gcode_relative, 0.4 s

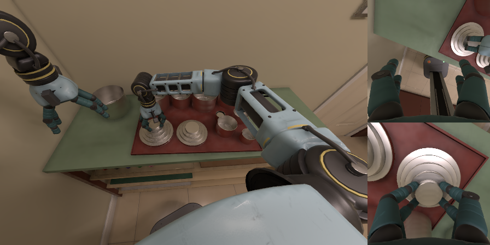R 524 -78 77, 0 0 -100, 0 100 0, 37, tips 19 -26 130, 19 27 131, -19 27 131, -19 -27 131. L 488 130 270, 0 0 -100, 0 -100 0, 112, tips 19 66 131, 19 -66 131, -19 -66 131, -19 66 131. Base. Camera 122 -34 566, 56 -28 -78, -45 -89 0

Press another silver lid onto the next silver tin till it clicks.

T1 G91 G1 X-0.7 Y-3.2 Z3.3 A0.0 B0.1 C-0.5 S21.2
T1 M100 (thumb) 0.0 6.5 -3.9
T1 M100 (index) 0.0 -8.8 -7.6
T1 M100 (middle) 0.0 -9.8 -7.6
T1 M100 (ring) 0.0 10.7 -7.6
